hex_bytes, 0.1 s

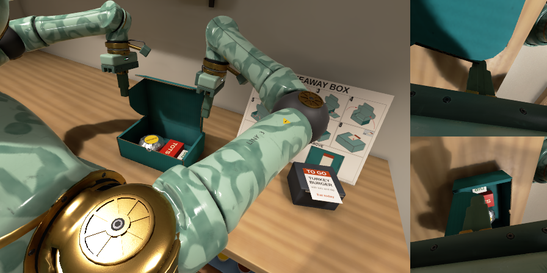R 23 327 549, -12 99 -8, -33 -12 -94, 0. L -241 325 649, 3 99 -15, -38 -13 -92, 0. Base. Camera 523, 4 60 80, 100 -6 0

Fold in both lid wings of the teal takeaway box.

7AC79983C7C680A81AFFF8597978437C18067EAFFF800800800
